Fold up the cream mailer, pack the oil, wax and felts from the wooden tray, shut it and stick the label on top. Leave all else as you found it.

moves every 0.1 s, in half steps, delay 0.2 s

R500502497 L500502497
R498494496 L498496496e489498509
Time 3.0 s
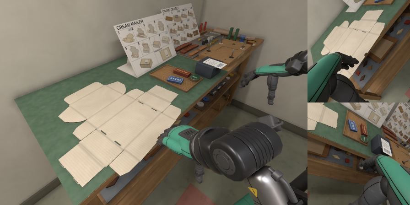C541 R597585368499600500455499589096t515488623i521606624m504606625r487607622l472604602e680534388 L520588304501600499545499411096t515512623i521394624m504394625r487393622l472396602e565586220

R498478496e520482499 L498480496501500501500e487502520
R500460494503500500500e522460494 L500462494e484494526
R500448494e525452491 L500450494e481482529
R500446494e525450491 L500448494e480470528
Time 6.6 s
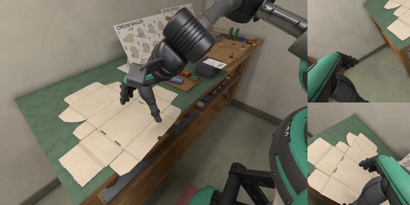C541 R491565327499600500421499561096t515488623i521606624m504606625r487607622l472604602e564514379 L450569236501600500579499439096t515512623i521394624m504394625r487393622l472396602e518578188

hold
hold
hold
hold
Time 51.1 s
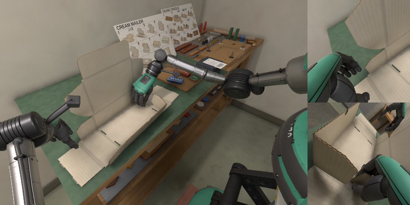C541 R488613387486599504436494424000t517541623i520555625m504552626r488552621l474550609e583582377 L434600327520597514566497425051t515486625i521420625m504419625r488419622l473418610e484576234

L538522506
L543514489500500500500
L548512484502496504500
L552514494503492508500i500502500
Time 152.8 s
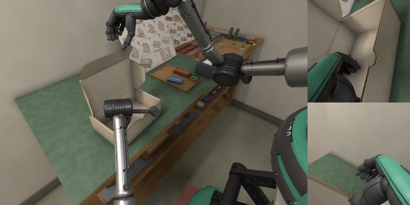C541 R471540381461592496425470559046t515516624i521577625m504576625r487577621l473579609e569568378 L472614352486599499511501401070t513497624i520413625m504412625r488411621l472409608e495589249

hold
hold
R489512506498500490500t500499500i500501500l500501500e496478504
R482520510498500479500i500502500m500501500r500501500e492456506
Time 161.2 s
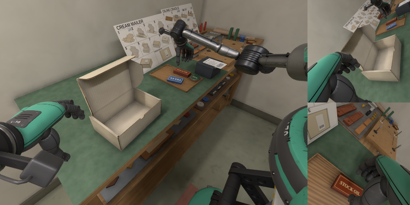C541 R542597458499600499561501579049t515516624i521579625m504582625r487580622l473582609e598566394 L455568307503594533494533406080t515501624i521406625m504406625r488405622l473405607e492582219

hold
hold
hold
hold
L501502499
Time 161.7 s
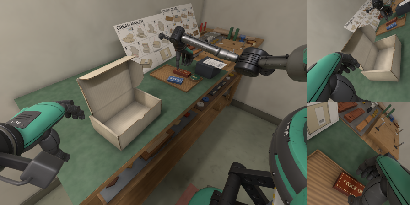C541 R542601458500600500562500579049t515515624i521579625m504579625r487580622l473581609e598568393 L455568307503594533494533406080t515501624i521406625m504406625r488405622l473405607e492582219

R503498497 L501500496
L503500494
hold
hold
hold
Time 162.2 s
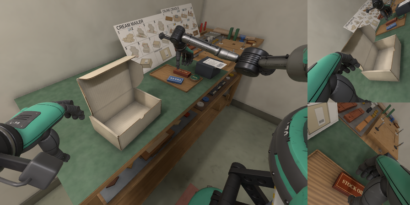C541 R542601458500600500561500579049t515515624i521579625m504579625r487580622l473581609e598568393 L455567306503594533494533406080t515501624i521406625m504406625r488405622l473405607e493582219

R506528500500502500500r500499500
R511552500 L500502500
R510558498
R504540498
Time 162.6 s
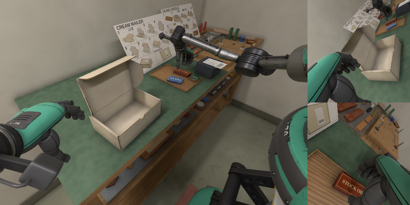C541 R542602458500600500562500579049t515515624i521579625m504579625r487580622l473581609e599568393 L455568306503594533494533406080t515501624i521406625m504406625r488405622l473405607e493582219

R500522500
hold
hold
Rt500503500i500497500m500498500r500497500l500497500
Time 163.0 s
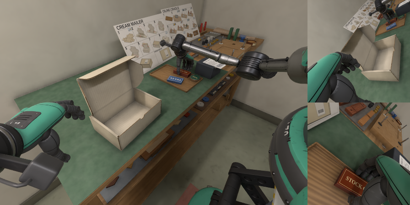C541 R544610458500600500562500578049t515515624i521578625m504579625r487579622l473581609e600571392 L455567306503594533494533406080t515501624i521406625m504406625r488405622l473405607e493582219

Rt500505500i500495500m500495500r500495500l500494500
Rr500495500
Rt500504500i500495500m500496500r500495500l500495500
Rt500504500i500495500m500496500r500495500l500495500
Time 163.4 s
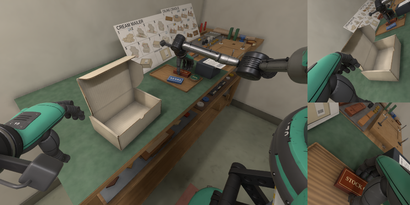C541 R544610458500600501562499578045t515517624i521577625m504577625r487577622l473578609e600571392 L455567306503594533494533406080t515501624i521406625m504406625r488405622l473405607e493582219

Rt500499500m500495500r500495500l500495500
Ri500494500m500501500r500500499l500495500
R498510496r500501500l500495500
Rl500495500
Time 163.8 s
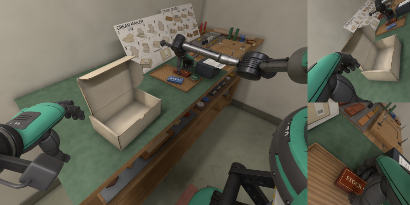C541 R544610459500600501562499578041t515518625i521576626m504573625r487572622l473571609e600571392 L455567306503594533494533406080t515501624i521406625m504406625r488405622l473405607e493582219

Ri500493500l500495500
Rl500495500
Ri500493499l500495500
R497510497497500500500i500491499l500495500
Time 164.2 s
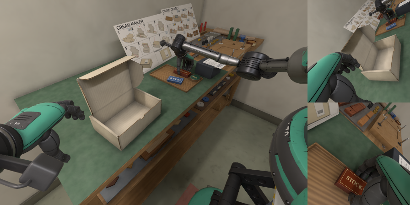C541 R544610458500600501562499578042t515518624i521575626m504574625r487573622l473565609e600571392 L455567306503594533494533406080t515501624i521406625m504406625r488405622l473405607e493582219

Rl500495500
Rt500506499i500499499r500499500l500509500
Rt501512499i500498499m500499500r500498499
Rt501515498i499495499m500498500r500498499
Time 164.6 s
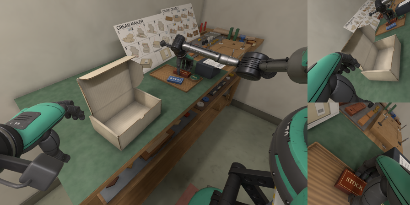C541 R544610458500600501562499578041t515516624i521570626m504574625r487573622l473559609e600572392 L455568306503594533494533406080t515501624i521406625m504406625r488405622l473405607e493582219

R500506500t501513498m500497500
Ri500491499
Rl500499500
Ri500492498
R500502500
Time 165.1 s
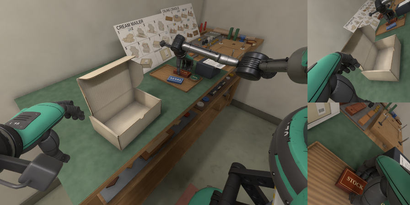C541 R543610458500600500562500578038t515520624i521572626m504573625r487572621l473569609e600572392 L455567306503594533494533406080t515501624i521406625m504406625r488405622l473405607e493582219

R499480499500498500500
R497454494500494500500
R487424479501478501500e522478515
R476410461503462500500
R470414442503452500500
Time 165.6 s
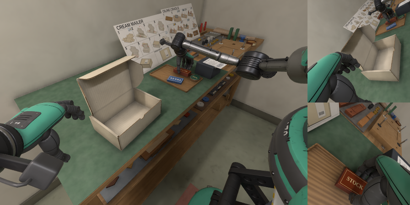C541 R543606458500600500561500579038t515520624i521572625m504573625r487572621l473568609e600571392 L455568306503594533494533406080t515501624i521406625m504406625r488405622l473405607e493582219

R466434425503450500500
R466462405503452500500
R464484389503454500500
R464498381501454501500e520514494
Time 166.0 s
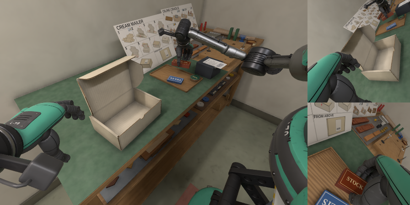C541 R537589447499600503535498594038t515520624i521572625m504573625r487572621l473568609e606568395 L455567306503594533494533406080t515501624i521406625m504406625r488405622l473405607e493582219

R462504377501454501500e513512495
R463506375501456501500
R463508375503456500500
R463506378503456500500
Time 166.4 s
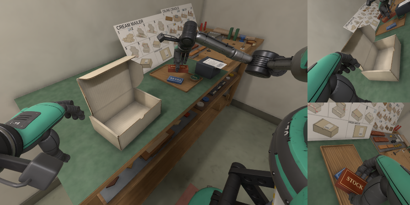C541 R529587424498600505503495600038t515520624i521572625m504573625r487572621l473568609e610571393 L455567306503594533494533406080t515501624i521406625m504406625r488405622l473405607e493582219

R463506378501454501500
R462506380501456501500
R458504384501456501500e463510487
R444504399501458501500e451506487
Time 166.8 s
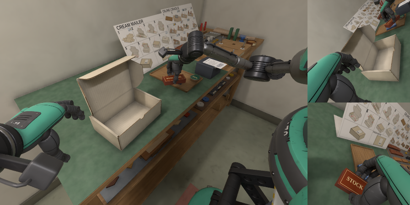C541 R522588399496600507472492596038t515520624i521572625m504573625r487572621l473568609e608575391 L455568306503594533494533406080t515501624i521406625m504406625r488405622l473405607e493582219

R431506416501458499500e443504485
R409510439501460499500e434502482
R392510457501462501500e430494481
R383510470501462501500
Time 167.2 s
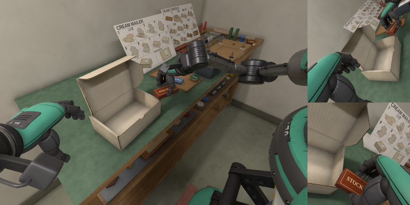C541 R510589378494600507444491583038t515520624i521572625m504573625r487572621l473568609e599577388 L455567306503594533494533406080t515501624i521406625m504406625r488405622l473405607e493582219

R386508478503466503500
R425506487500478503500
R470504497500492503500
R497500503
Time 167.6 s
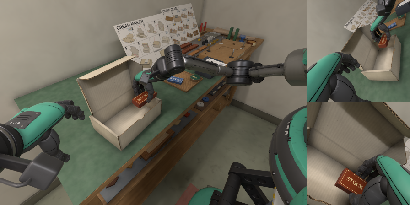C541 R488591371493600507425490565038t515520624i521572625m504573625r487572621l473568609e584575384 L455568306503594533494533406080t515501624i521406625m504406625r488405622l473405607e493582219

Rt502512498
hold
hold
R490530507
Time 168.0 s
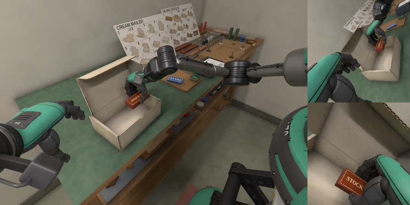C541 R484591370492599507422489562038t515520624i521572625m504573625r487572621l473568609e582575383 L455567306503594533494533406080t515501624i521406625m504406625r488405622l473405607e493582219

R482556516
R478570518
R479564516
R486554512
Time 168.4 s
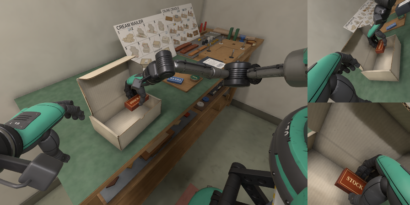C541 R482596372492599507422489562038t516520624i521572625m504572625r487572621l473568609e582576382 L455568306503594533494533406080t515501624i521406625m504406625r488405622l473405607e493582219

R493540507
R497530503
R500522500t500509498i500494499r500499500
R500514500t500503500i500498500m500499500r500499500
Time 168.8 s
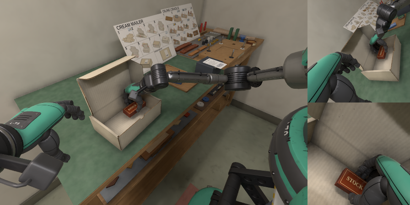C541 R479607375492599507422490562038t516520624i521572625m504572625r487572621l473568609e583579380 L455568306503594533494533406080t515501624i521406625m504406625r488405622l473405607e493582219

Rt500499500i500501500m500501500r500501500l500501500
R500502500t500499500i500501500m500502500r500502500l500502500
Rt500499500i500502500m500503500r500503500l500503500
Rt500498500i500502500m500503500r500503500l500503500
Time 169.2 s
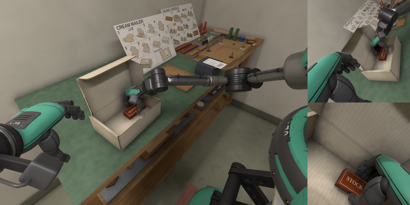C541 R479610375492599507422489562040t515518624i521573626m504573625r487572621l473568609e583580379 L455568306503594533494533406080t515501624i521406625m504406625r488405622l473405607e493582219

Rt500495500i500506500m500505500r500506500l500507500
Rt500497500l500511500
Rm500503500l500508500
Rm500502500l500505500
